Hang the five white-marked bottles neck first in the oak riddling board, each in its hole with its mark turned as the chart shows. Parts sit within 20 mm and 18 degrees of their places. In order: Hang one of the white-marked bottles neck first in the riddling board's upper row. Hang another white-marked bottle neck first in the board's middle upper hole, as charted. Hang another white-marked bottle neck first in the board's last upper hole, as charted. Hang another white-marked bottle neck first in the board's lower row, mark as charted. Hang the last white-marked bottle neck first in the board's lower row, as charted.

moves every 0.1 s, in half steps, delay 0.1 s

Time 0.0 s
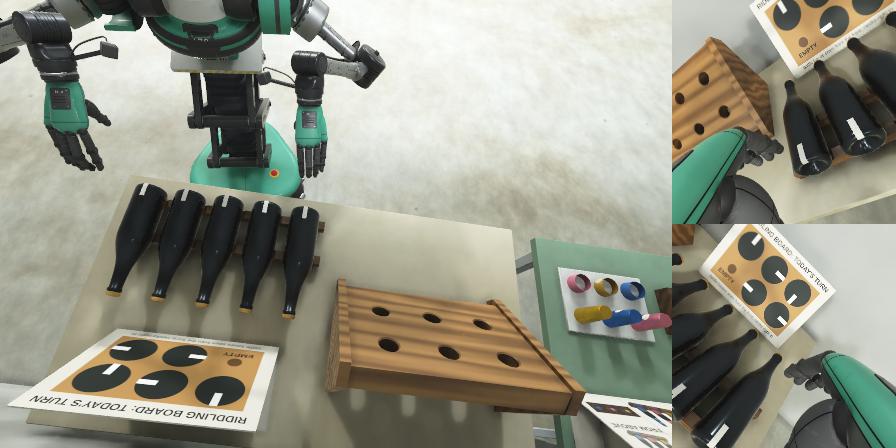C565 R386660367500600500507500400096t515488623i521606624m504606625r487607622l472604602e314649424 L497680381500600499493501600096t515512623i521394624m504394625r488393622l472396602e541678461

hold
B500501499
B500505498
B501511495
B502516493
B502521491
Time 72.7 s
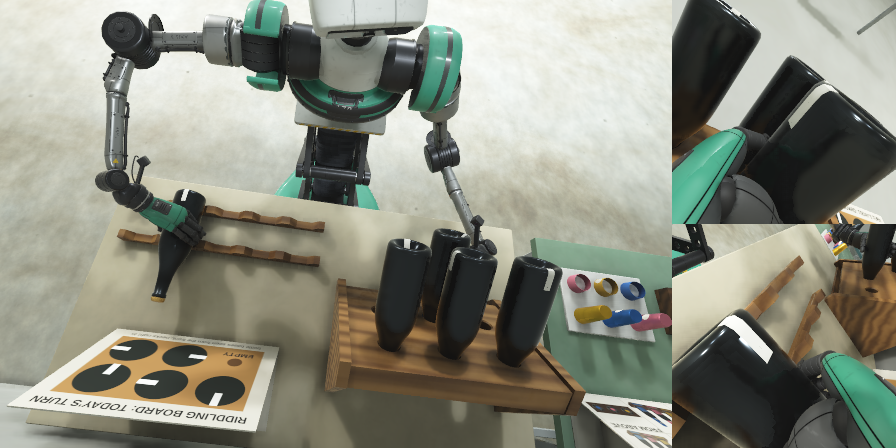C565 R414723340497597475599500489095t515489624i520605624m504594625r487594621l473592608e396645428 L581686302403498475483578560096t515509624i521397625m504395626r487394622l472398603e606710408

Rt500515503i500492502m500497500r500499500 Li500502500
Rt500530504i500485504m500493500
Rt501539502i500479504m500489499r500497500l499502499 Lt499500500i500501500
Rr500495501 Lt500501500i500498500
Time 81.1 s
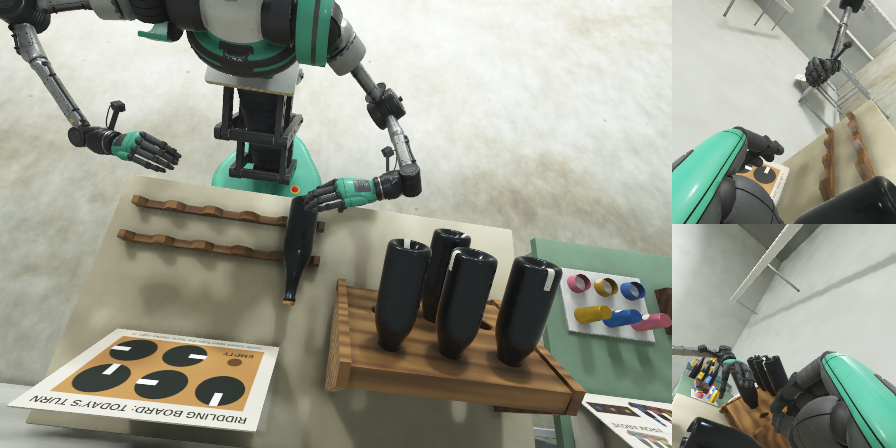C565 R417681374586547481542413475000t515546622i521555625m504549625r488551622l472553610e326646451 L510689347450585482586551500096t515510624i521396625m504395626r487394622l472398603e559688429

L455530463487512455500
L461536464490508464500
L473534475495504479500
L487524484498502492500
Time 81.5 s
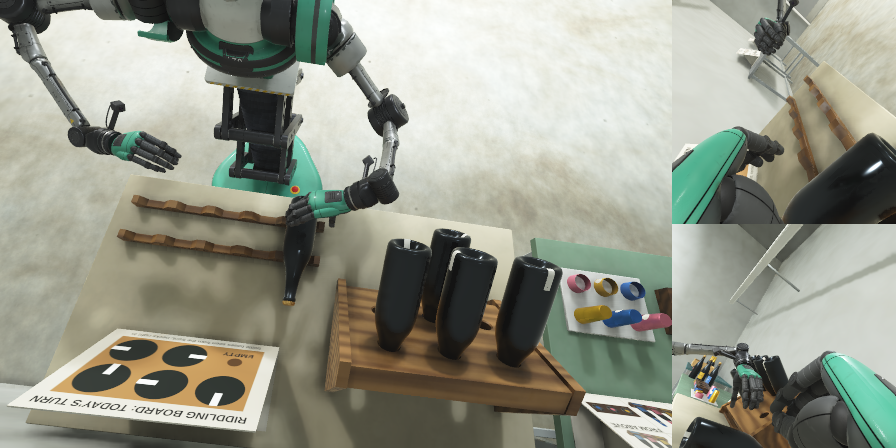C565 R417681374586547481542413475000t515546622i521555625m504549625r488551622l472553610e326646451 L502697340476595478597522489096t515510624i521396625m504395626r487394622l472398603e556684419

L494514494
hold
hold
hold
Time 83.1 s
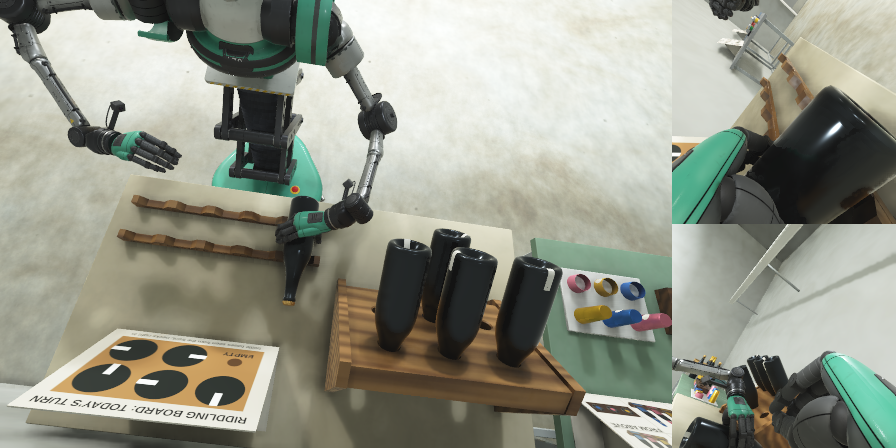C565 R417681374586547481542413475000t515546622i522555626m504549625r488551622l472553610e326646451 L496722339477595478597521489096t515510624i521395625m504395626r487394622l472398603e551692422

hold
hold
L500502500t500498501m500502500r500503500l500503501
Lt500496501m500504500r500505500l500504502
L500504500t500495501m500504500r500505500l500505502
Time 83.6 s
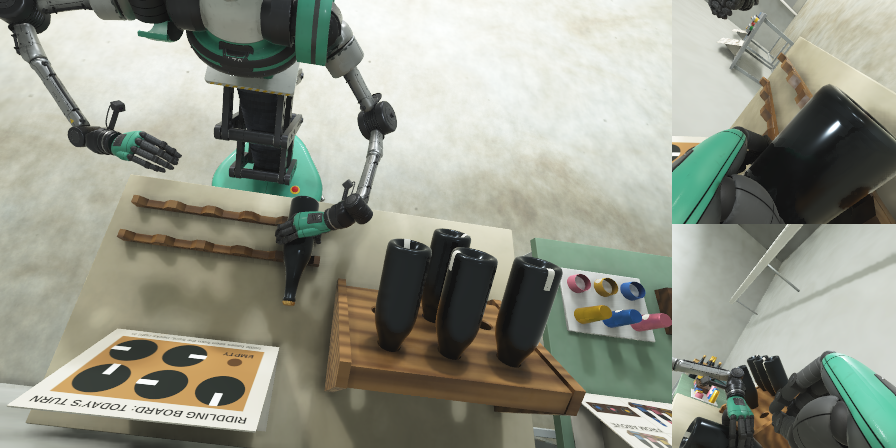C565 R417681374586547481542413475000t515546622i522555626m504549625r488551622l472553610e326646451 L496722339477595478597521489096t515510624i521395624m504397626r487397622l473402606e551692422

Lt500499500m500504500r500505500l500505502
L498504499i500501500m500504500r500505500l500505502
L498506499i500501500m500504500r500505500l499501500
Lt500498501m500505500r500505500
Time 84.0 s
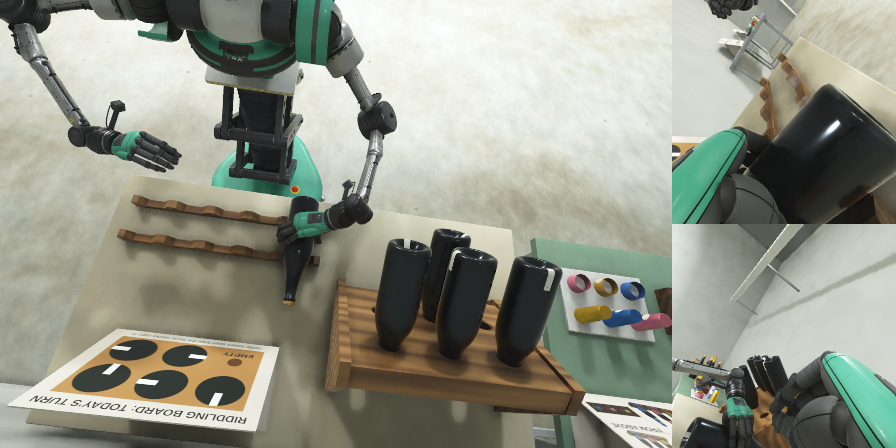C565 R417681374586547481542413475000t515546622i522555626m504549625r488551622l472553610e326646451 L496722339477595478597521489096t515512623i521395624m504402626r487404622l473408608e551692422

Li500499500m500505500r500505500
Lm500505500r500499500
Lm500505500r500499500
Lt500492502i500504501m500501500r500502500l499497499
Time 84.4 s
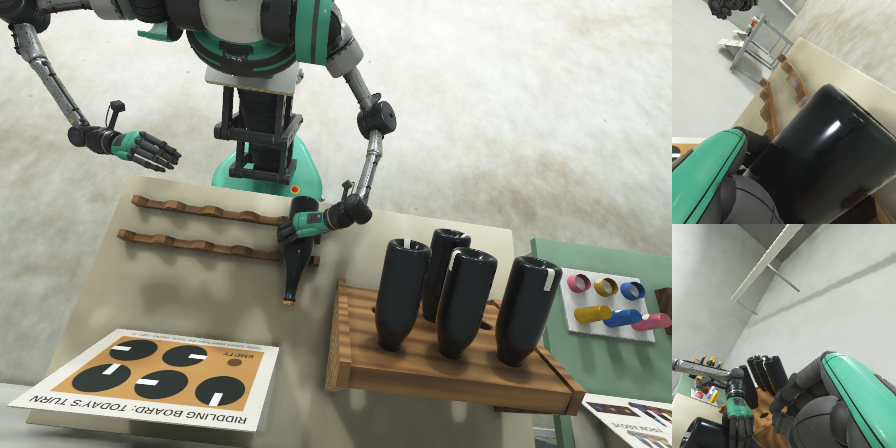C565 R416681374586547481542413475000t515546622i522555626m504549625r488551622l472553610e326646451 L496722339477595478597521489095t515510624i521395624m504407625r487404621l473408608e551692422

Lt500477504i500512503m500505500
Lt501463503i500519504m500509499r500505501
Lt501460501i500521504m500512499r500507501
hold
Li500520504l500501500
Lt501466501m501512499
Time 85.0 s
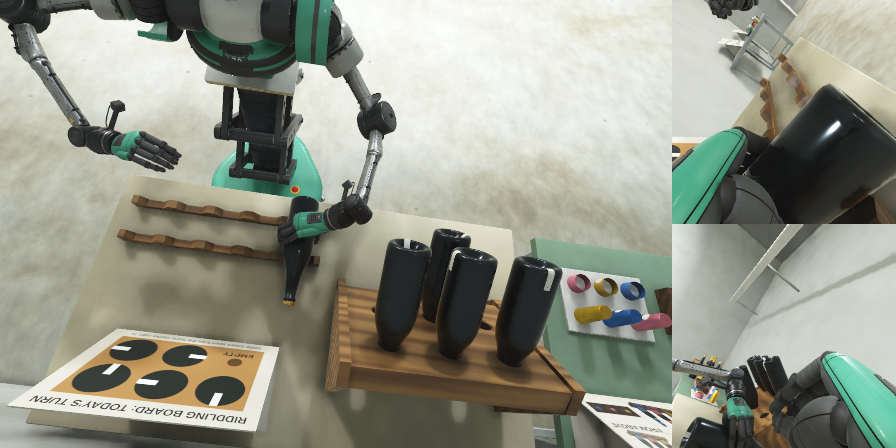C565 R416681374586547481542413475000t515546622i522555626m504549625r488551622l472553610e326646451 L496722339477595478597521489084t515502625i521398625m504407625r487406622l472406607e551692422

Ll500499500
hold
L501504498
L500494500m500512499l500501500
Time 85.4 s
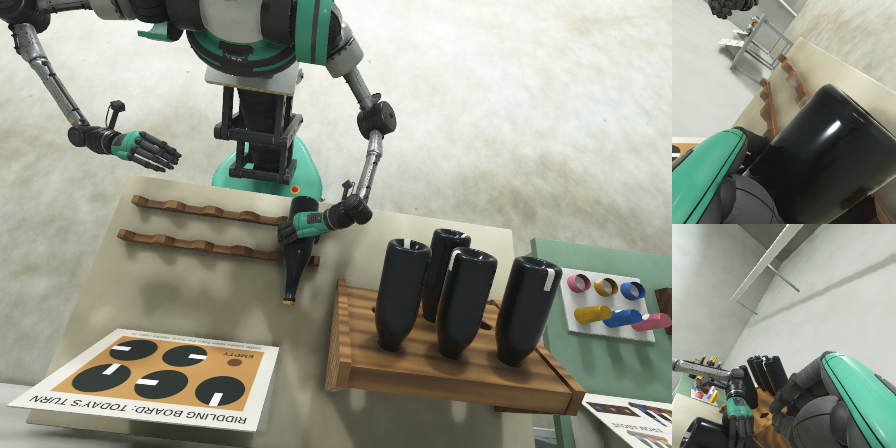C565 R416681374586547481542413475000t515546622i522555626m504549625r488551622l472553610e326646451 L496722339477595478597521489084t515502625i521399626m504408625r487406622l472406608e551692422

L501482503499498502500l501500500
L502464508498498506500
L506442513498498511500
L514420514500496522500t498464501l499501501
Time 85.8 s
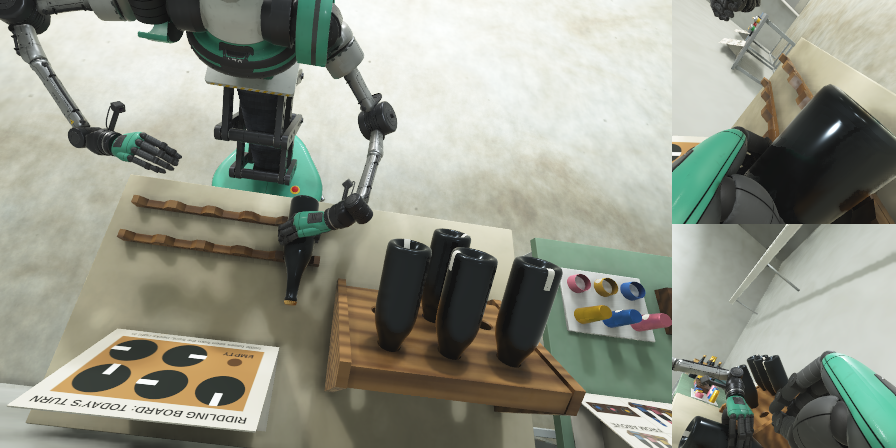C565 R417681373586547481542413474000t515546622i522555626m504549625r488551622l472553610e326646451 L496719339474594478597524490084t517503625i521400626m504408626r487407622l473405607e553692424

L525408517502494533500
L533416512503492545500e510504521
L536428507505492554500i499517503m500510499r501506500l500498499e498512521
Ri499497499 L538442504507492558500e487520516
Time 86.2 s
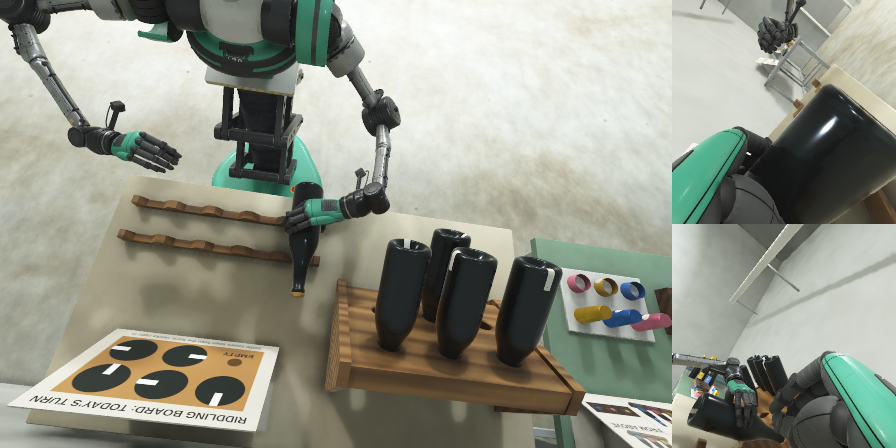C565 R417681374586547481542413475000t515546622i522555626m504549625r488551622l472553610e326646451 L501704342451584478587549495084t517504625i521401626m504409626r487407622l472407608e554693429

L539446502509490559500e481522511
L540454501510490557500e476524508
Rt499500500 L540456498512490558500e473522504
L541458496513490557500e473522504
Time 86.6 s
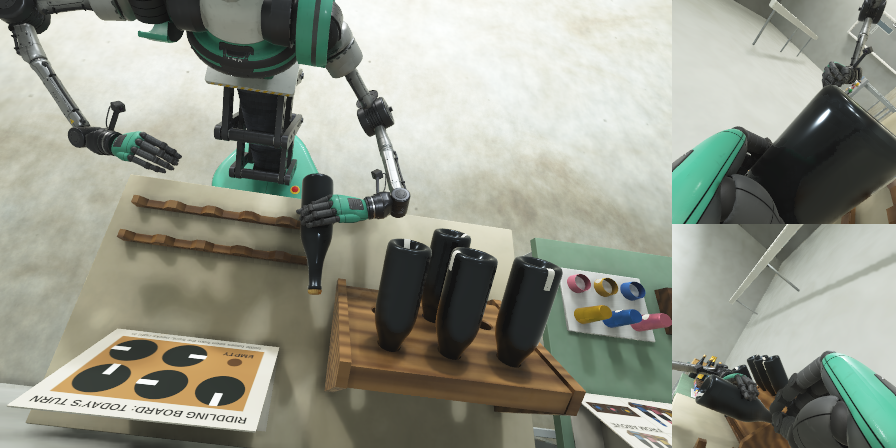C565 R417681374586547481542413475000t515546622i522555626m504549625r488551622l472553610e326645451 L508693342422558478559581505084t516504625i521402627m504409626r488407622l472405607e549698431

L541460496513488557500t498463501i500514502r500504500e472522505
L544462496513488557500e471522507
L544464496513488557500e468522508
L542466495513486557500t501461501m500507499r500501500
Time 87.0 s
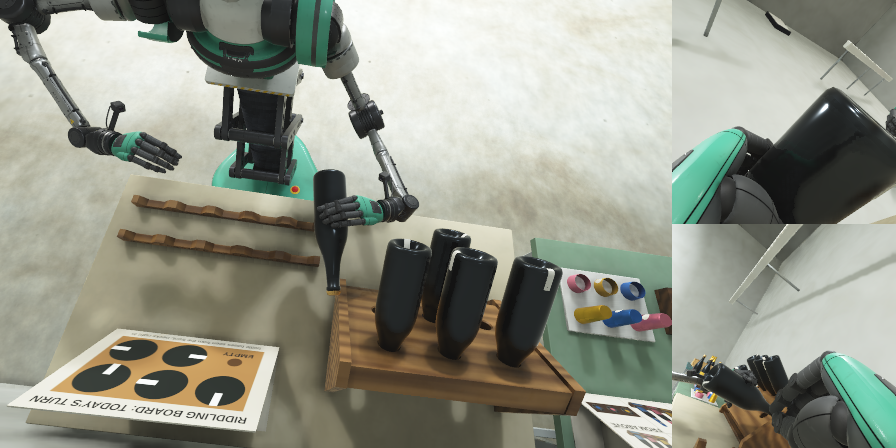C565 R417681374586547481542413475000t515545622i521555626m504549625r488551622l472553610e326646451 L517685340406523474519597517085t513506624i521403627m504411626r488408622l472405607e543703432

L541466493513486557500e445530504
L542468492513486557500t504460502i499512502e427532497
L540468491513486557500e425528498
L537470491514486555500
